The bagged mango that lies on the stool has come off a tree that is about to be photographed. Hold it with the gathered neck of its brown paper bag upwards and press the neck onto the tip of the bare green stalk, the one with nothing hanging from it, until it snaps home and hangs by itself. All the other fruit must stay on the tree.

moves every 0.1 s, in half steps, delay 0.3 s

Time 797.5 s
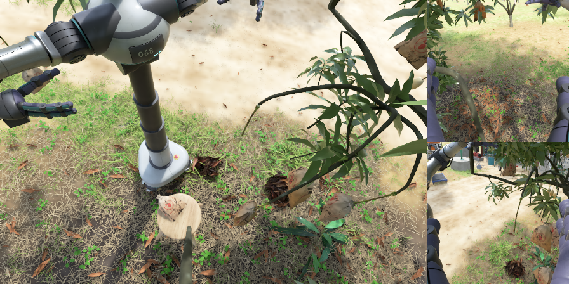C566 R446593313586507551551484416083t500450596i508549597m492549597e381617332 L528593377448507415417516553083t500550596i508451597m492451597e545621459

hold
L493514496498500496500t500496500i500504500m500504500
L481536489493502492500t500493500i500507500m500507500
L470560481492504486500t500490500i500510500m500510500
L461580476490504481500t500492501i500503501m500503501
L456590473487506479500t500481502i500514502m500514502
L454592472485506478500t500502500i500502500m500502500
L454592472485506478500t500503499i500501499m500501499
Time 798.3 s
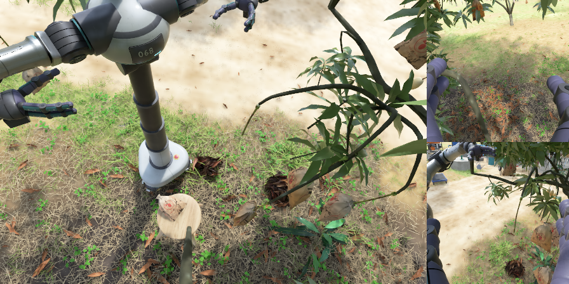C566 R446593313586507550551484415083t500450596i508549597m492549597e381617332 L524602374447507416419525553071t500541596i508459597m492459597e545623460

L454594472486506476500t500502499i500499499m500499499
L454594472486506476500t500479498i500516500m500516500
L454592472486504476500t500501499i500499499m500499499
L455592470485504478500t500506499i500496499m500496499
L455594470485506478500
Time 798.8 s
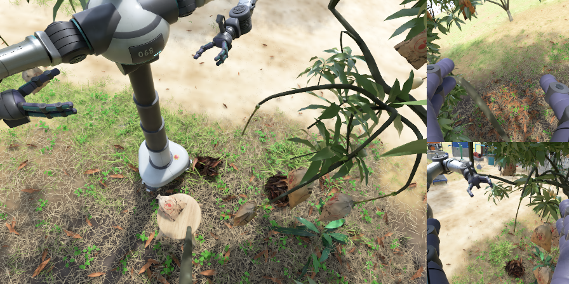C566 R446593313586507550551484415083t500450596i508549597m492549597e381617332 L512627366444507418429547552061t500536597i508464598m492464598e547626457

L456594473488506477500
L455594474488506477500
L453594473485506478500
L454594472485504478500
L454594472487504479500
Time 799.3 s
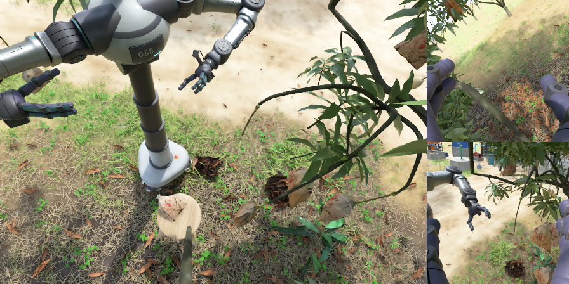C566 R446593313586507550551484415083t500450596i508549597m492549597e381617332 L500652358441509419444567548063t500538596i508463597m492463597e551639443

L454594472488506477500
L454592472488506477500
L454592472487506479500
L453592473487504479500
L455592474488504477500
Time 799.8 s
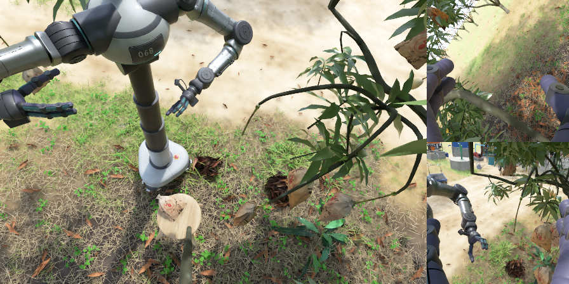C566 R446593313586507550551484415083t500450596i508549597m492549597e381617332 L487677351440510421461583541063t500538596i508463597m492463597e545661431

L461582476489504480500
L466568479489504482500
L477544487493504489500
L491520495
hold
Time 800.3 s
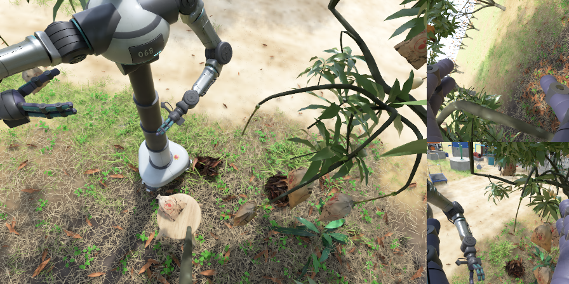C566 R446593313586507550551484415083t500450596i508549597m492549597e381617332 L476700343439513422480593531063t500538596i508463597m492463597e529679425

hold
hold
hold
hold
R499502502 L499502502
R499510502e500510500 L499510502e499510502
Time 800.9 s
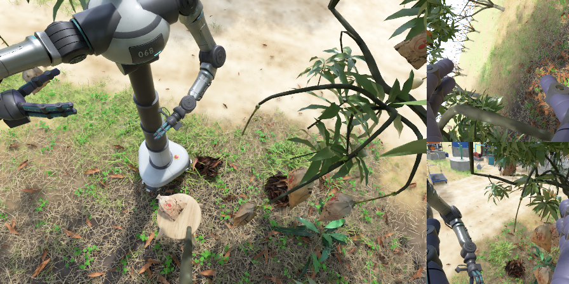C566 R446593313586507550551484415083t500450596i508549597m492549597e381617332 L474704342438513423483594529063t500538596i508463597m492463597e523683424

R500518500e500518500 L500518500e502520501
R500524500e503526499 L500524500e503526499
R500528500e500532500 L500528500e503530499
R500536500e500538500 L502536501e502536501
R501542503e500542500 L502542501e497542501
R501548503e497546501 L500550500e492546502
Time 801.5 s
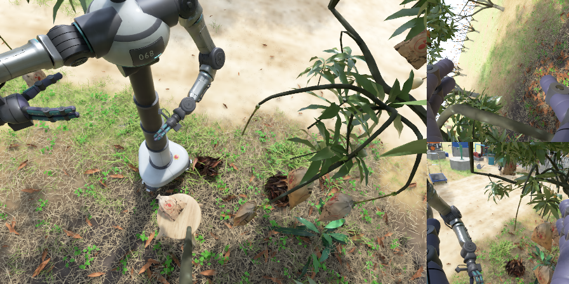C566 R446597313586507551551484415083t500450596i508549597m492549597e381620332 L474708342438513423483594530063t500538596i508463597m492463597e523686424

R500550500e497546501 L500550500e492546502
R498546499e499544502 L500546500e496544502
R500544500e500542500 L500544500e499544502
R502542501e500542500 L500542500e500542500
R501540503e500542500 L499540502e500540500
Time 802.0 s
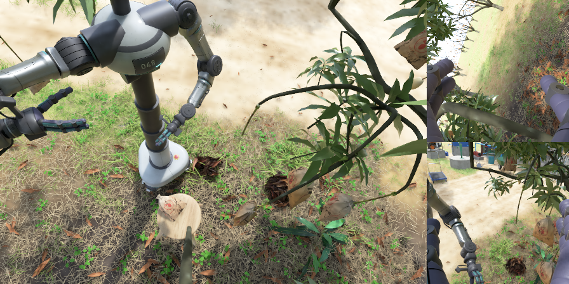C566 R446609313586507550551484415083t500450596i508549597m492549597e381632332 L474720342438513423483594529063t500538596i508463597m492463597e522698424

R499538502e500540500 L499538502e502538501
R500536500e500538500 L500536500e503538499
R500538500e500540500 L500538500e500540500
R500540500e500540500 L500540500e500540500
R500540500e500540500 L500540500e502540501
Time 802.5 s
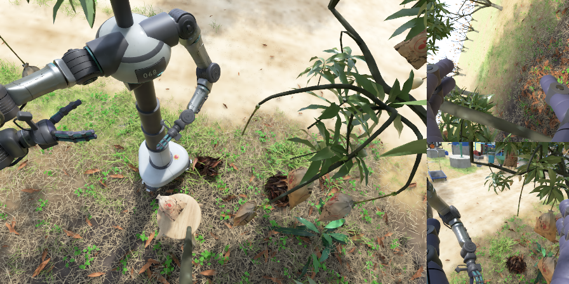C566 R446620313586507550551484415083t500450596i508549597m492549597e381643332 L474731342438513423483594530063t500538596i508463597m492463597e522709424

R499538502e500540500 L500538500e503540499
R499542502e500542500 L500542500e499542502
R500542500e500542500 L500542500e499542502
R500540500e500540500 L499540502e502542501
R500542500e500542500 L500542500e500542500
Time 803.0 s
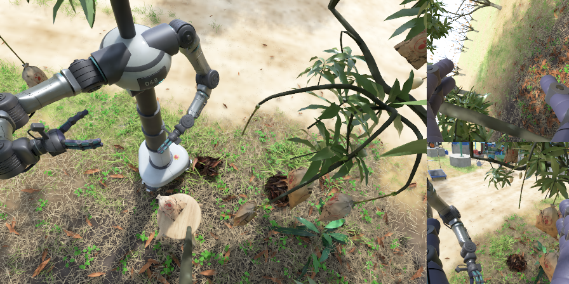C566 R446631313586507550551484415083t500450596i508549597m492549597e381654332 L474741342438513423483594529063t500538596i508463597m492463597e522720424

R500542500e500544500 L500544500e500542500
R500540500e500542500 L500542500e502542501
R500540500e500542500 L500540500e503542502
R501542503e500544500 L500542500e502542501
R501542503e500542500 L499542502e502542501
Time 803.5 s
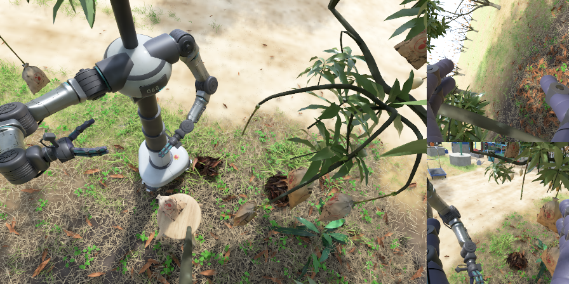C566 R446642313586507550551484415083t500450596i508549597m492549597e381665332 L474753342438513423483594530063t500538596i508463597m492463597e522731424

R500544500e500542500 L499542502e499544502
R500544500e500544500 L502544501e499544502
R500542500e500544500 L500542500e500542500
R500540500e500542500 L500540500e500542500
R500542500e500542500 L500542500e500542500
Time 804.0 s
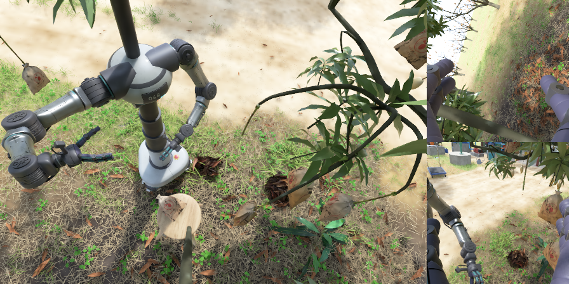C566 R446654313586507551551484415083t500450596i508549597m492549597e381676332 L474764342438513423483594529063t500538596i508463597m492463597e522742424

R499542502e500542500 L500542500e500542500
R499540502e500542500 L500540500e502542501
R500542500e500542500 L500542500e502542501
R500542500e500542500 L500544500e500542500
R500542500e500542500 L500542500e500542500
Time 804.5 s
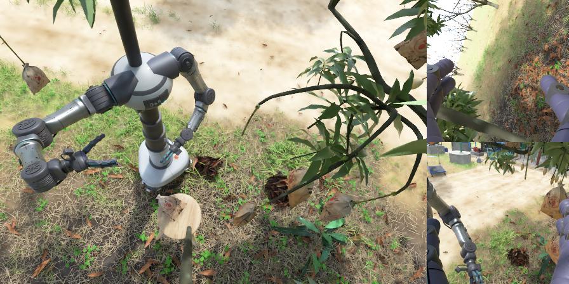C566 R446665313586507550551484415083t500450596i508549597m492549597e381688332 L474776342438513423483594529063t500538596i508463597m492463597e522754424

R500542500e500542500 L499540502e502542501
R500542500e500544500 L499542502e502542501
R502542501e500544500 L500544500e500542500
R500540500e500542500 L500540500e500542500
R499534502e502538501 L500534500e504538500
